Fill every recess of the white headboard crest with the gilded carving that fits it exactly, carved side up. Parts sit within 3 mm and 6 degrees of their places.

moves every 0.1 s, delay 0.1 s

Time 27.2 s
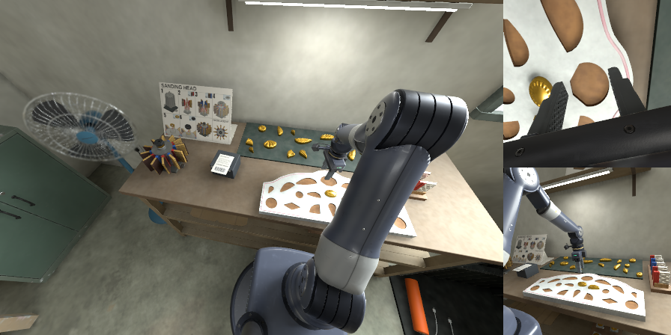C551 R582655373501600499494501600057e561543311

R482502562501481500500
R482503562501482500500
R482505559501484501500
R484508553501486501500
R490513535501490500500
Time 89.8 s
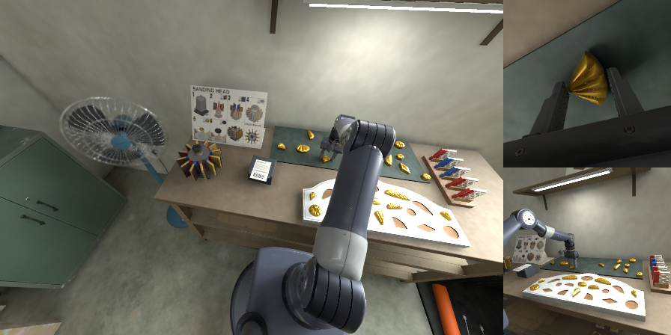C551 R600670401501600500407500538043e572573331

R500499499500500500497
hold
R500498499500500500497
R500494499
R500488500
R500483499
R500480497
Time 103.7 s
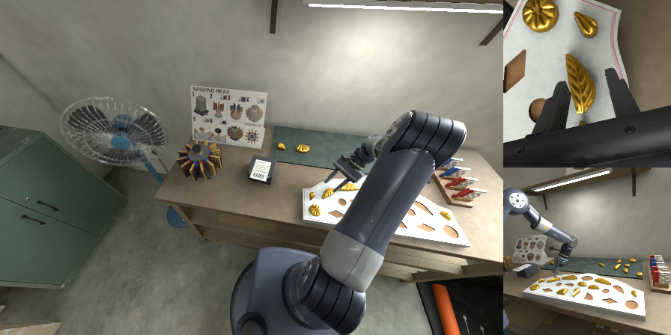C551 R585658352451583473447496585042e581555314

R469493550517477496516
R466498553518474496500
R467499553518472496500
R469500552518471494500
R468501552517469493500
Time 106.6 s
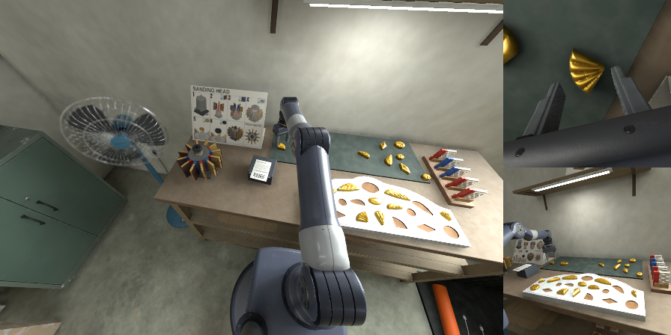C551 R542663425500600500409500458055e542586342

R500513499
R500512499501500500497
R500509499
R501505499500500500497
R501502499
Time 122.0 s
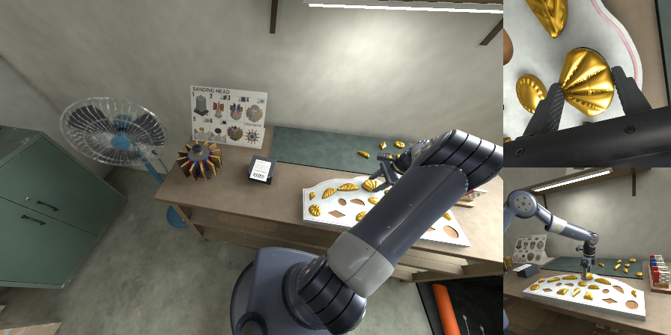C551 R638662355479598504517500599055e597560305

R499503499500500499495
R499505498
R499506498501499500500
R500505499
R500506499500500500500
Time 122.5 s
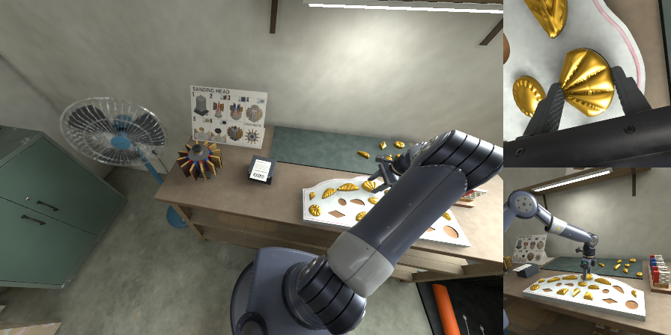C551 R638665355480598504516499599055e597561306

R500505499
R499503499
hold
hold
R499501499500500500512
hold
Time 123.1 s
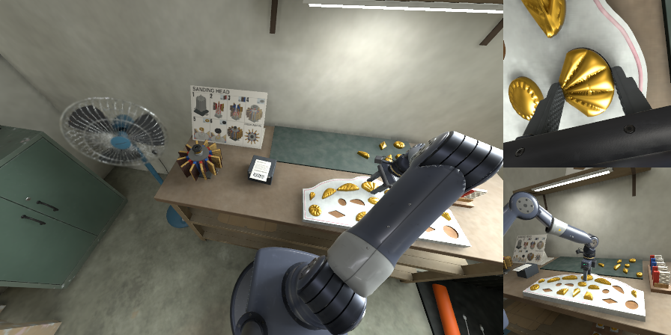C551 R638666355480598504517500599056e598562306

hold
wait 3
R500494500
R500489500
R500484499
R498482501501499499500
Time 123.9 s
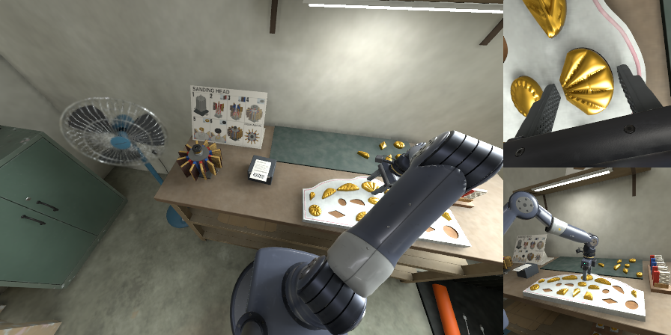C551 R638664355480598504517500599067e597560305

R489479511501493498500
R477479522502487498500
R467485534503482497500
R460493541503477495481
R457498545503474495500
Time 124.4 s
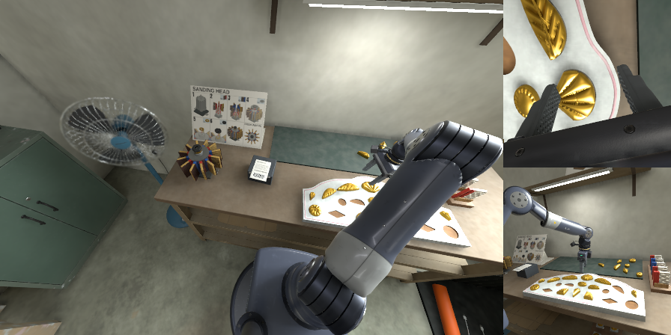C551 R629655364482598504499496600067e590556308

R456499545504473495500
R457500544503472495500
R459500542503472495500
R468501532502478496500
R480500520501486498500
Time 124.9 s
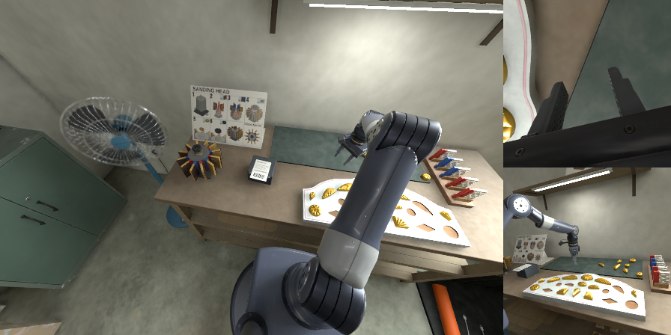C551 R605655390492600502446494584048e575560322

R491500509
R497499502501499500500
R500499499
hold
R500500499500500500500
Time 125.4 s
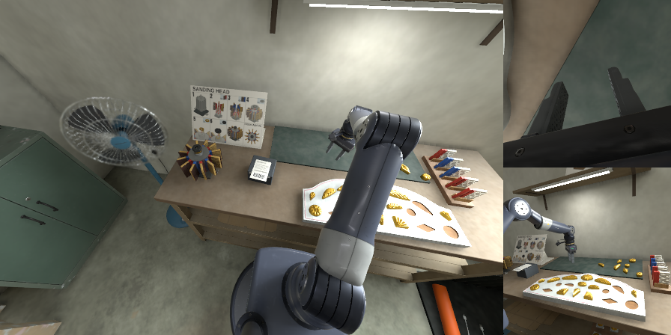C551 R601655394493600502439494579048e573561323

R500499499
B500498500
B500491500
B500482500
B500472500
B500464500
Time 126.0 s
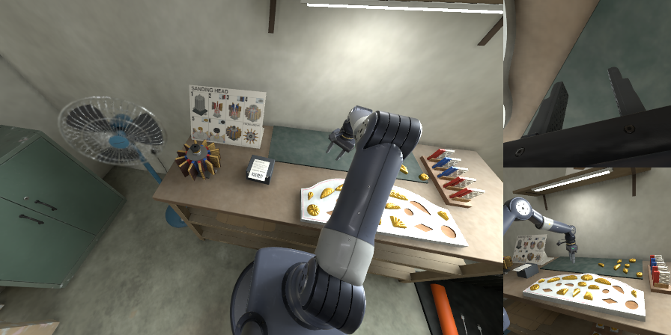C551 R601655394493600502439495579048e575561323

B500455500
B500448500
B500442500
B500437500
B500434500
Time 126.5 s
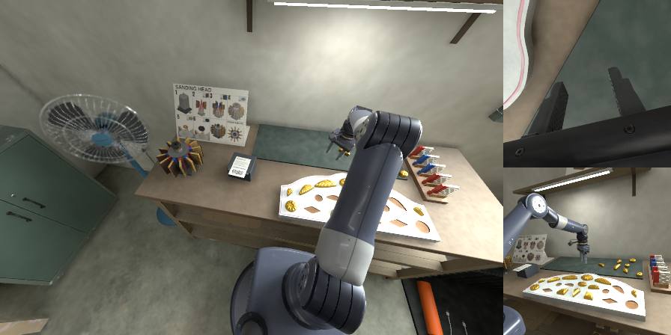C551 R601655394493600502439494579048e577561323

B500432500
B500431500
B499430500
B499434500
B500437500
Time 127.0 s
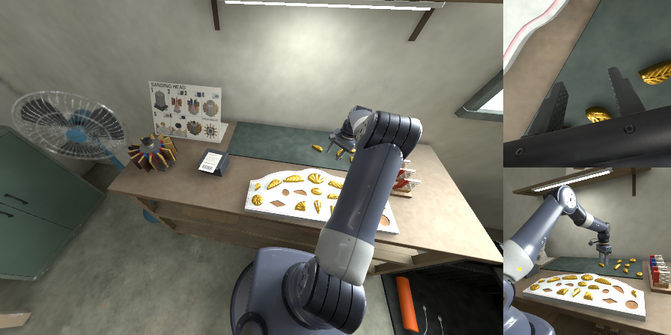C551 R601655394493600502439494579048e576561323

B500441500
B500448500
B500454500
B500461500
B500471500
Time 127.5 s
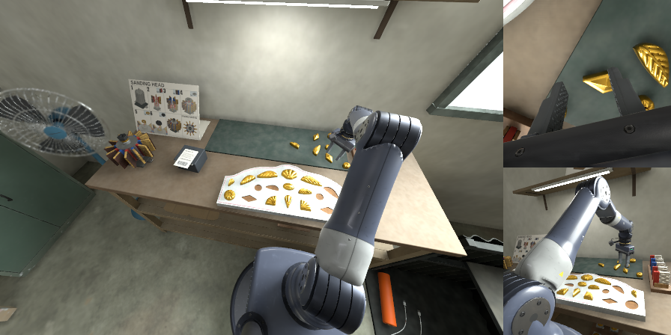C551 R601655394493600502439494579048e573561323

B500480500
B500489500
hold
hold
hold
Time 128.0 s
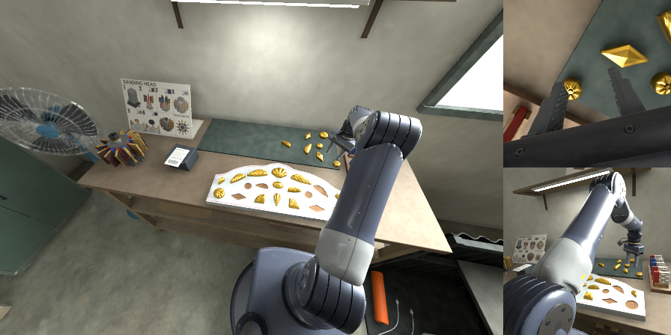C551 R601655394493600502439494579048e573561323

hold
hold
R492499507500497499500
R482500517500492499500
R471501529501485498500
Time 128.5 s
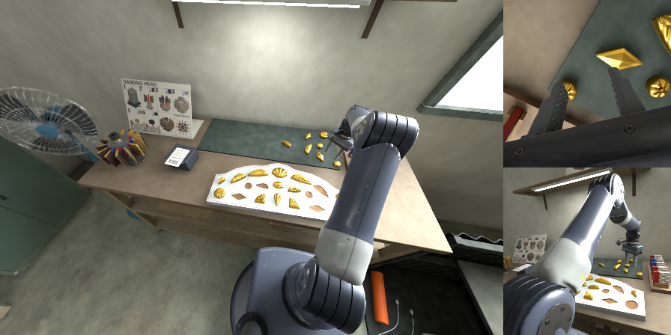C551 R597655398494600501435495575048e571563326

R463501537501479497500
R459503541500477496500
R462508538500478496500
R475514525500484497500
R490516510500490498500
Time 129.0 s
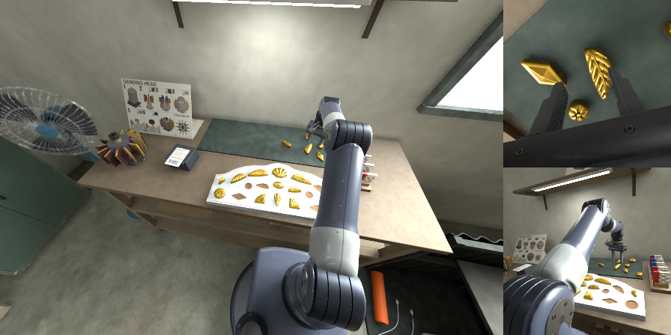C551 R579659417500600500411500546048e561578337

R498511502501496500500
hold
hold
R501499498500500500500
R501500498500500500497
R500505499500502500500
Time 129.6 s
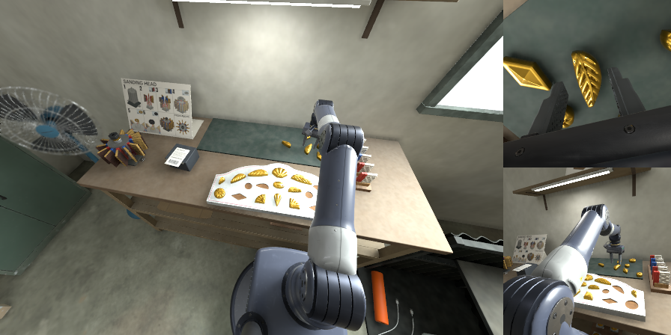C551 R578662418500600500410500543048e561580338

R499510499500504500497
R499513499500503500497
R500513499500501500497
R500510499500500500497
R500506499500500500497
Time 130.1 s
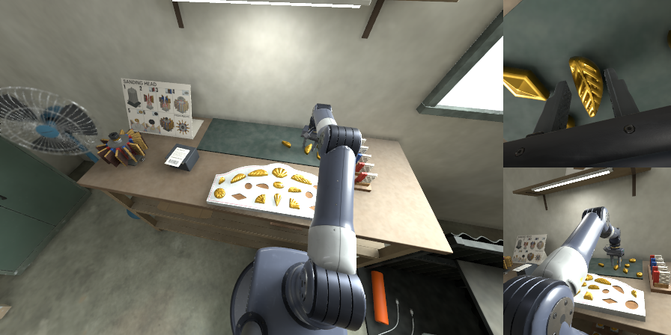C551 R578668418500600500411500546039e561583339

R500504499500500500497
R500503499501500500497
R500501499501500500497
R500499499500500500497
R500499499500500500497
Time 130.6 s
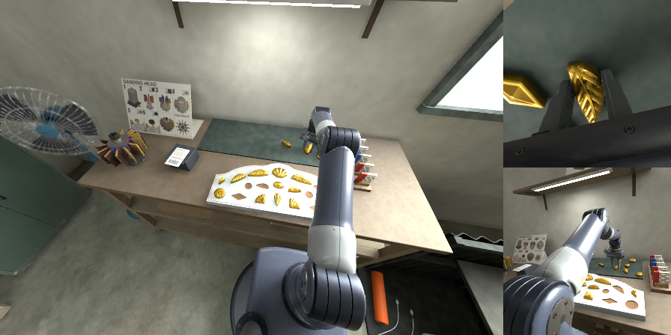C551 R578670418500600500411500546031e561583340

R500499499500500500497
hold
R501499499500500500497
hold
R502499499
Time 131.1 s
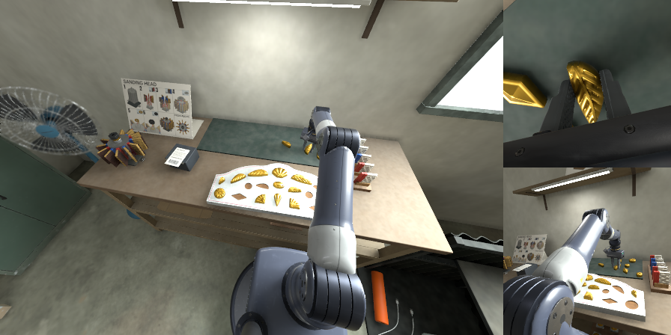C551 R578670418500600500411500546031e561583339

hold
hold
hold
R500494498
R500488498
R500483499
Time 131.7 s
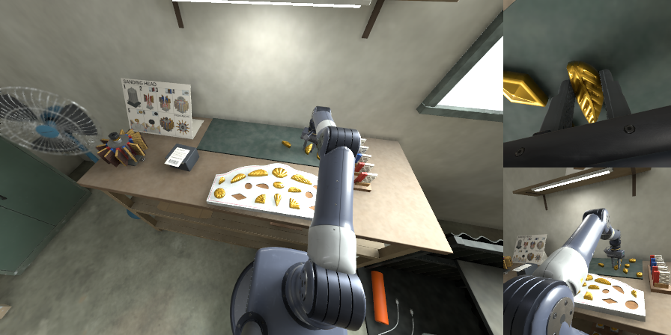C551 R578668417500600500411500546031e561582339

R500480498500502500500
R500477489500510500500
R500477478500520500500
R501482466500529500500
R501489456500534500500
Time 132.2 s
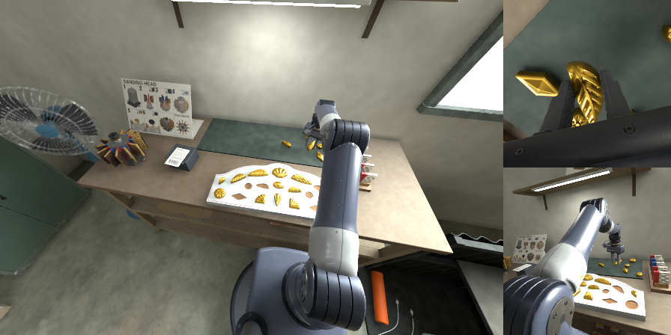C551 R578658411501600500423500564031e560568332

R500493452500537500500
R500495452500540500500
R500496454499541500500
R500497454499542500500
R500497454500541500500
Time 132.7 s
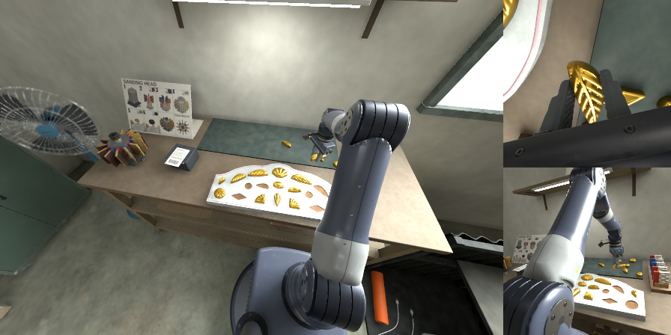C551 R579655386501600500486500599031e559549317

R501497453500541500500
R501498450500542500500
R500501451500540500500
R500509457499535500500
R500517466499529500500
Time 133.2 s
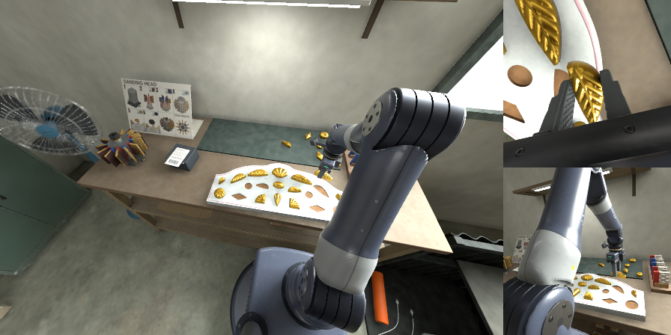C551 R579655361501600500558499581031e559538303

R500519480499517500500
R500516492500506500500
R500509499
hold
hold
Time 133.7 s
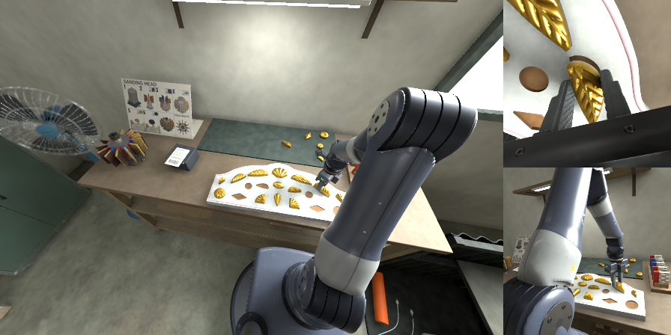C551 R579663354500600500574500567031e560539304

hold
hold
hold
R500500500
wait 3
R500502499500500500495
R500505499
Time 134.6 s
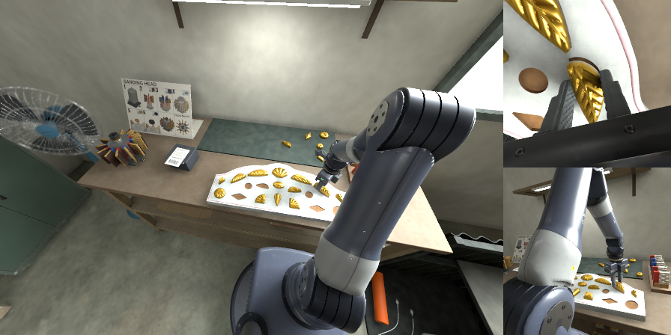C551 R579663354500600500574500567031e560539305

R500506499
R500505499
R500506499
R500506499
hold
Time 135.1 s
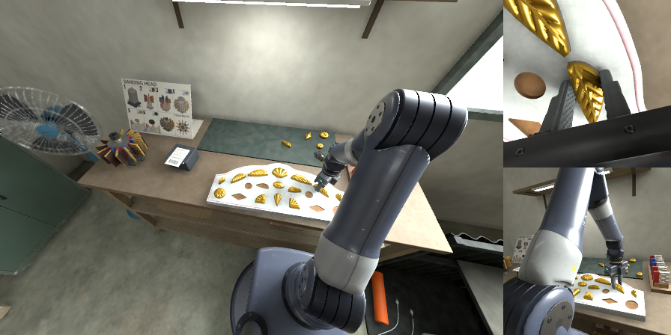C551 R578667354500600499574500567031e561541307

R500501500
hold
hold
R500501500500500500511
hold
hold
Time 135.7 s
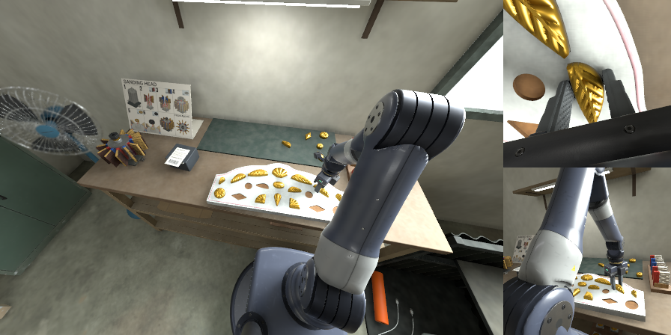C551 R578667354501600499574500567042e561541307

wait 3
R501495499
R501489499
R501483499
R501481502501501500500
R505478515504504500500
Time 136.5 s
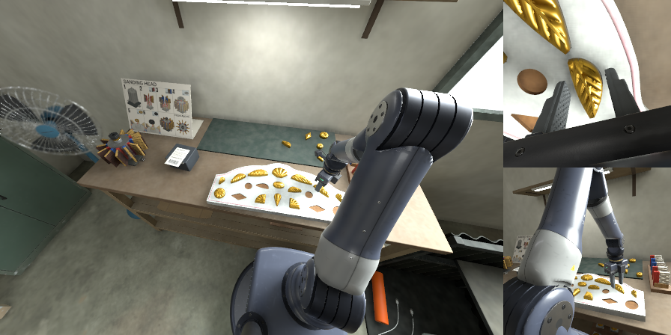C551 R579663354501600499574500567042e560539305

R510478530506507500500
R515485546509510500500
R518493556511512500524
R520497560513514501500
R520498561514515502500
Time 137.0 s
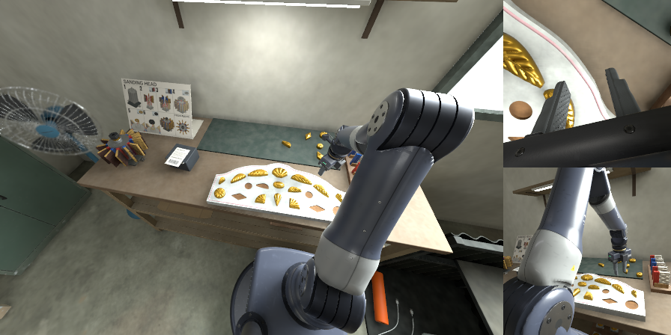C551 R586654376502599515585491553051e563543309

R520499562515515502500
R521500562516515503500
R521500561516516504500
R520500560516516505500
R520500561516515506500
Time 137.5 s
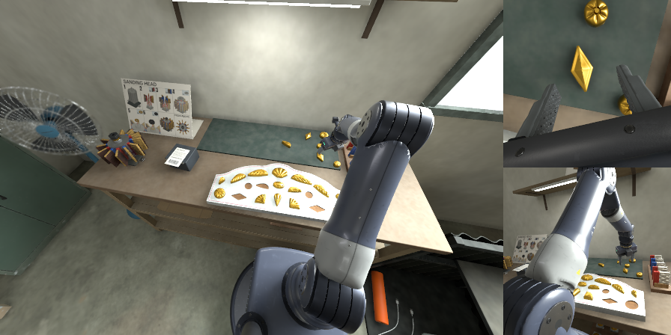C551 R596654410504592540596486523066e569557322

R520500560516513506500
R519501558515512506500
R518502556513511506500
R516504550511509505500
R514505543509507504500
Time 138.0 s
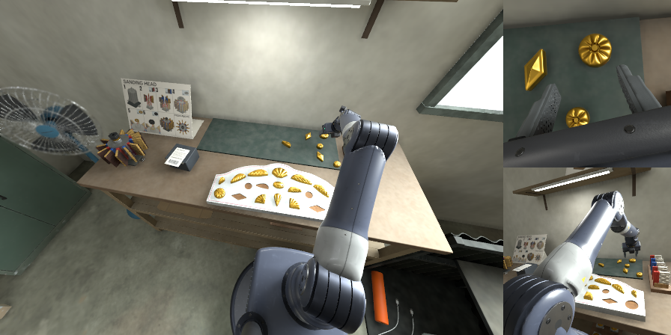C551 R607655441505580560600495498066e574580334

R509510528507504503500
R504515513505503502500
R502510503
hold
hold
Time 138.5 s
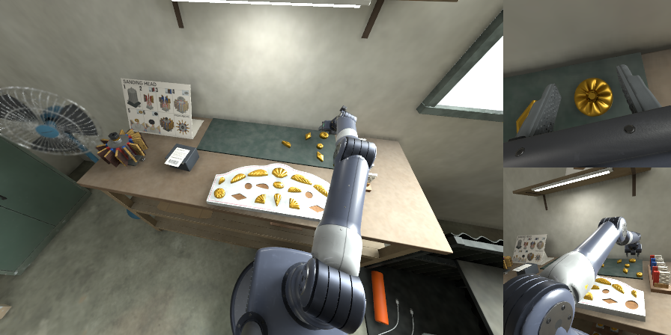C551 R610660452506574567600500491066e576593338

hold
hold
R498505497501500500497
R497510495
R498512496500500500497
R500512498
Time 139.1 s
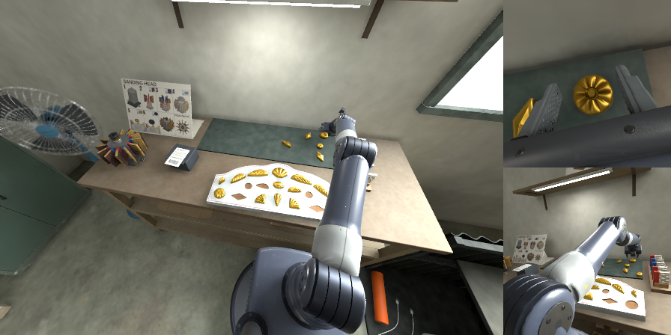C551 R610663451506574567600500491063e576592337

R500511498500500500497
R500508498
R500505499500500500497
R500503499
R500500499500500500497
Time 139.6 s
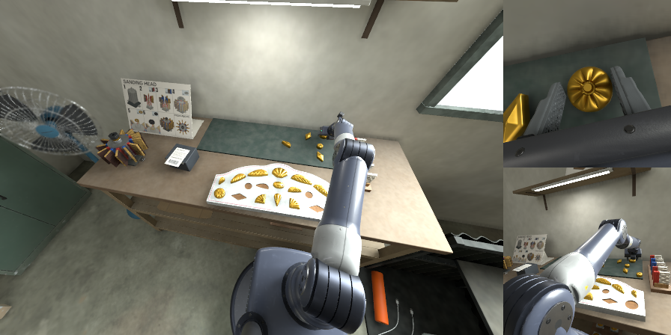C551 R610668451506574567600500491054e576595338

hold
R500499499500500500497
hold
R500499499500500500497
hold
R500496499
R500491499
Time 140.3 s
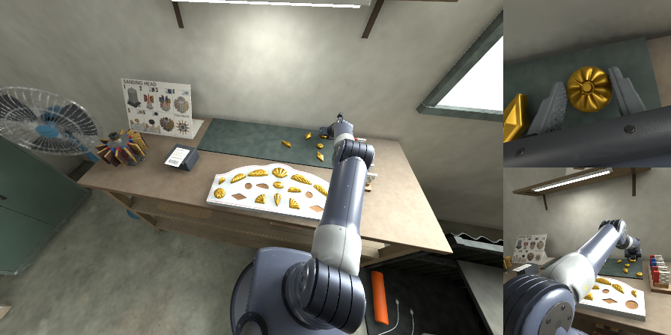C551 R610668451506574567600500491049e576595338

R500485499
R499482499
R498480493500499500500
R497477482499496500500
R496480468499493500500
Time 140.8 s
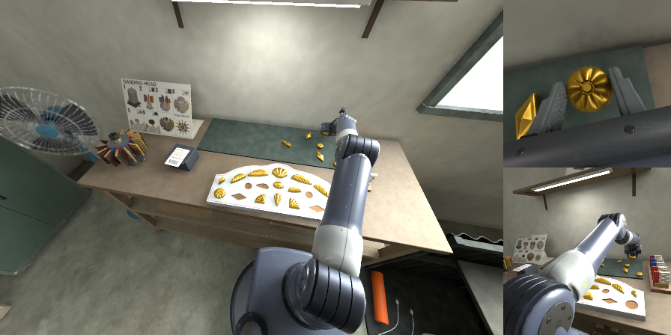C551 R609659447504574567600500493049e576585335

R494487454498491500500
R493493445498490499500
R491495440498489499500
R491497436497487500500
R490497436497485500500
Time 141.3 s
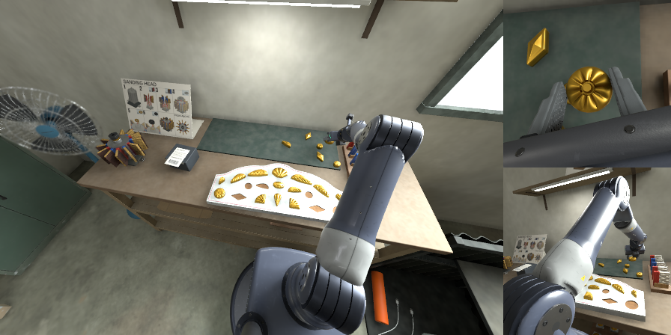C551 R605654419493577564599499513049e577560321

R490497436498484500500
R490498434498484501500
R490498434499483501500
R490498433499483501500
R490498435499483501500
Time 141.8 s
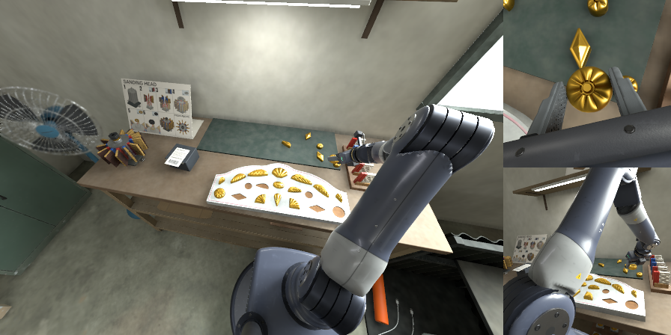C551 R600653387476578558592499539049e579548307

R490499434500483501500
R490499434501484501500
R490500434501484502500
R490501433501485502500
R490501434501486502500
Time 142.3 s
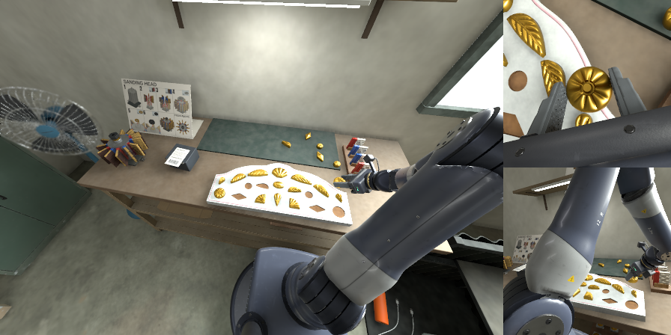C551 R594653348458576549575500566049e582539289

R490506439501488502500
R492515451501490501500
R495519468500493501500
R498519485499496501500
R500513496
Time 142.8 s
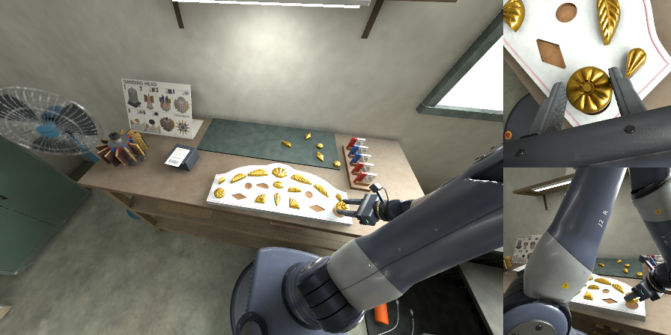C551 R591660326449574543565500576049e589541283

R500506500
hold
hold
hold
R500502500500500500495
R500504500500499499500
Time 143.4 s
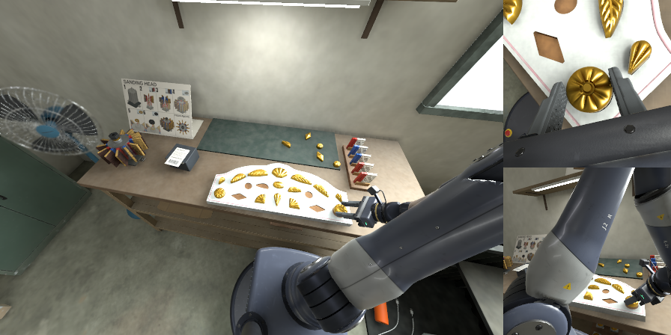C551 R591662326449574543564500577049e591542284

R500505500
R499506499500500500500
R500506499
R500506500
hold
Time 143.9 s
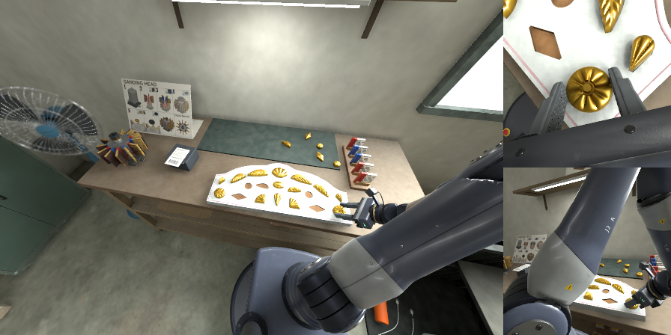C551 R591666326449575543564500577049e593544285

hold
R500501500500500500511
hold
hold
hold
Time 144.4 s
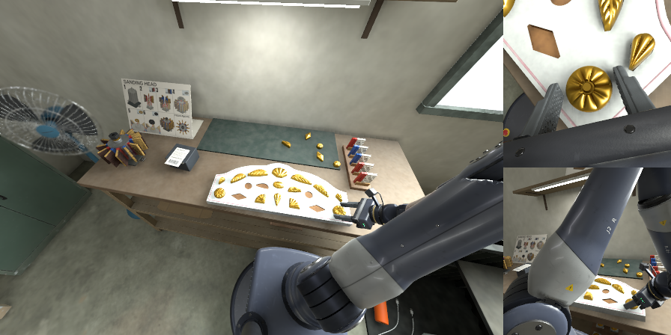C551 R591666326449575543564500577060e593544285

R499500500
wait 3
R499496500
R499491500
R500487500
R500485502500499499500
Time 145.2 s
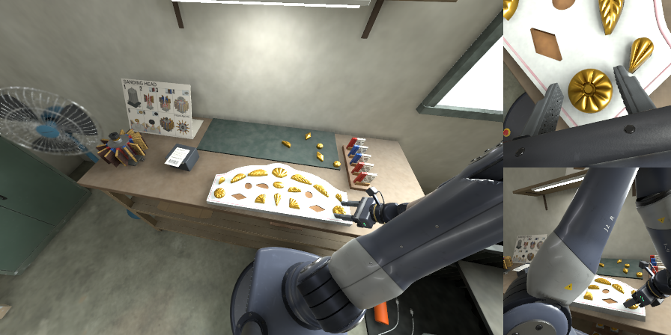C551 R591663327449575543564500577060e591542284

R500482514503492493500
R501480529506484486500
R502486543507476480500
R502493553507471477497
R501498556507468476500
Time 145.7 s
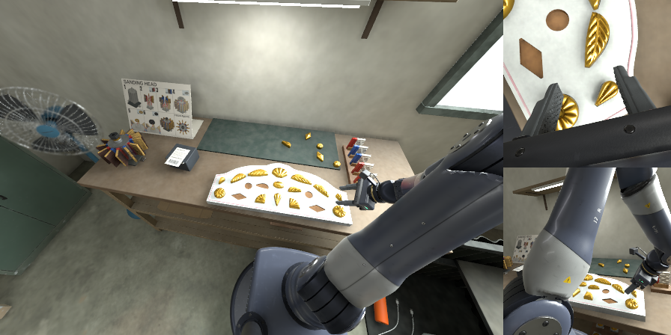C551 R591655344458584534531478592057e579538290

R501500556507465476497
R502501554505463477500
R502500554504462478497
R502501553502461480500
R502501552500461482497
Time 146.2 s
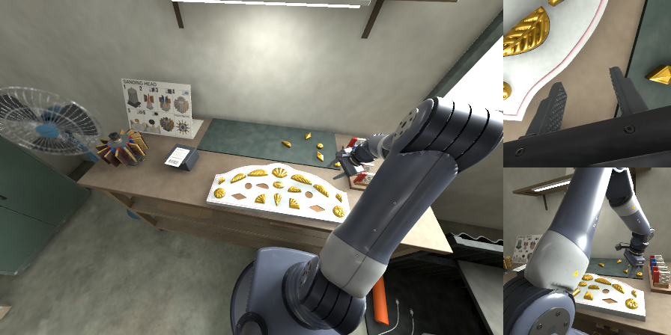C551 R592655374478596518454474585051e573545308

R502502553498462484500
R502503554497463485500
R501505552496467487500
R501507547496471490500
R501512532497478493500
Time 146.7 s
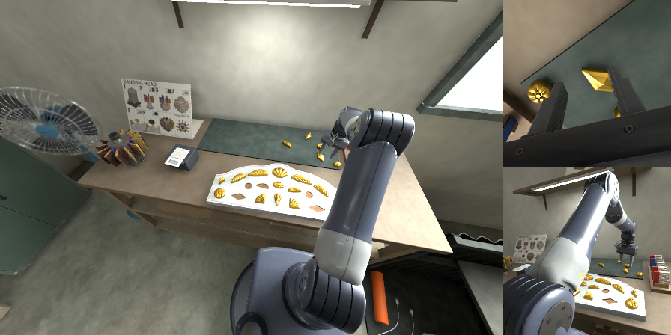C551 R593658402497600502408496538048e569565328

R501515515498487496500
R501509504500494498500
hold
hold
hold
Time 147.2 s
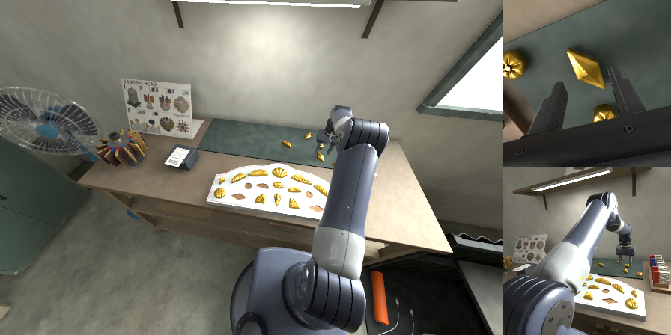C551 R593662406501600500403500526048e568571332

hold
R500505499500500500497
R499510499500499500500
R499513499
R500513499
R500511499
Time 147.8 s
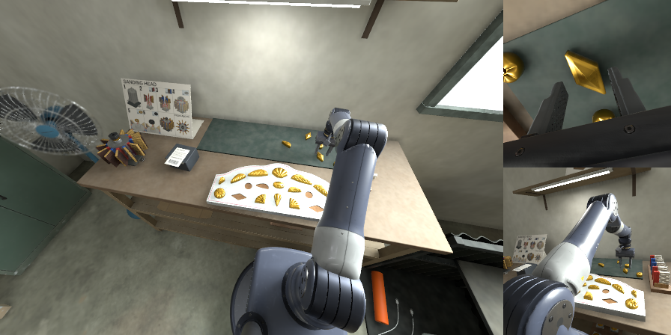C551 R593667406500600500403500525048e568574333

R500507499500500500497
R500504499500500500497
R500503499
R500501499500500500497
hold
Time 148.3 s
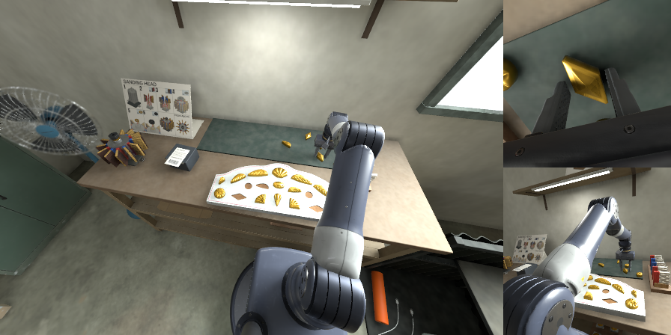C551 R593670406500600500403500525039e569575334

R500499499501500500497
hold
R500499499500500500497
hold
R500499499500500500497
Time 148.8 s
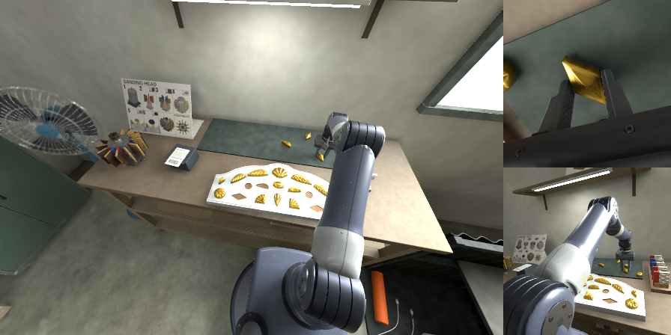C551 R593670406500600500403500525033e569575334

hold
R500499499500500500497
R500497500
R500491500
R500485499
